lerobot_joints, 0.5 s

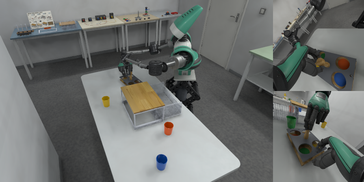R joints 65 10 -51 51 101 -75 -51, 541 56 48, -29 32 -90, 19 94 27, 41, tips 15 19 124, 24 74 125, 6 75 125, -10 41 66, -22 39 59. L joints 105 54 -105 97 126 -60 -57, 475 142 112, 0 0 -100, -3 100 0, 23, tips 15 -27 124, 24 -67 126, 6 -63 125, -10 -42 57, -22 -42 51. Torso joints 292. Base. Camera 156 1519 930, 15 -79 -59, -98 -17 -2
{"right_j1.pos": 65.2, "right_j2.pos": 9.9, "right_j3.pos": -51.3, "right_j4.pos": 51.0, "right_j5.pos": 100.9, "right_j6.pos": -75.1, "right_j7.pos": -50.8, "right_grip.pos": 42, "right_thumb_x.pos": 15.3, "right_thumb_y.pos": 18.9, "right_thumb_z.pos": 124.0, "right_index_x.pos": 23.5, "right_index_y.pos": 74.0, "right_index_z.pos": 125.2, "right_middle_x.pos": 6.4, "right_middle_y.pos": 75.0, "right_middle_z.pos": 125.2, "right_ring_x.pos": -10.2, "right_ring_y.pos": 40.6, "right_ring_z.pos": 66.0, "right_little_x.pos": -21.7, "right_little_y.pos": 39.3, "right_little_z.pos": 59.4, "left_j1.pos": 105.3, "left_j2.pos": 54.1, "left_j3.pos": -104.8, "left_j4.pos": 96.7, "left_j5.pos": 126.3, "left_j6.pos": -60.1, "left_j7.pos": -57.0, "left_grip.pos": 24, "left_thumb_x.pos": 15.3, "left_thumb_y.pos": -27.1, "left_thumb_z.pos": 124.0, "left_index_x.pos": 23.8, "left_index_y.pos": -67.0, "left_index_z.pos": 125.6, "left_middle_x.pos": 6.4, "left_middle_y.pos": -63.3, "left_middle_z.pos": 124.6, "left_ring_x.pos": -10.2, "left_ring_y.pos": -41.9, "left_ring_z.pos": 56.5, "left_little_x.pos": -21.9, "left_little_y.pos": -41.9, "left_little_z.pos": 51.3, "t1.pos": 291.8, "forward.pos": 0.0, "left.pos": 0.0, "turn_left.pos": 0.0}

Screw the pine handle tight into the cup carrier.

{"right_j1.pos": 65.3, "right_j2.pos": 9.5, "right_j3.pos": -51.7, "right_j4.pos": 49.9, "right_j5.pos": 100.5, "right_j6.pos": -75.1, "right_j7.pos": -50.9, "right_grip.pos": 41, "right_thumb_x.pos": 15.4, "right_thumb_y.pos": 18.9, "right_thumb_z.pos": 124.0, "right_index_x.pos": 23.5, "right_index_y.pos": 74.5, "right_index_z.pos": 125.9, "right_middle_x.pos": 5.3, "right_middle_y.pos": 73.7, "right_middle_z.pos": 126.2, "right_ring_x.pos": -10.2, "right_ring_y.pos": 40.6, "right_ring_z.pos": 66.4, "right_little_x.pos": -21.2, "right_little_y.pos": 39.6, "right_little_z.pos": 59.5, "left_j1.pos": 100.0, "left_j2.pos": 32.8, "left_j3.pos": -100.2, "left_j4.pos": 70.5, "left_j5.pos": 131.4, "left_j6.pos": -98.6, "left_j7.pos": -110.5, "left_grip.pos": 8, "left_thumb_x.pos": 17.1, "left_thumb_y.pos": -43.4, "left_thumb_z.pos": 119.2, "left_index_x.pos": 22.1, "left_index_y.pos": -56.2, "left_index_z.pos": 122.9, "left_middle_x.pos": 6.2, "left_middle_y.pos": -56.7, "left_middle_z.pos": 122.0, "left_ring_x.pos": -10.6, "left_ring_y.pos": -41.7, "left_ring_z.pos": 56.8, "left_little_x.pos": -21.6, "left_little_y.pos": -42.2, "left_little_z.pos": 50.9, "t1.pos": 291.9, "forward.pos": 0.0, "left.pos": 0.0, "turn_left.pos": 0.0}
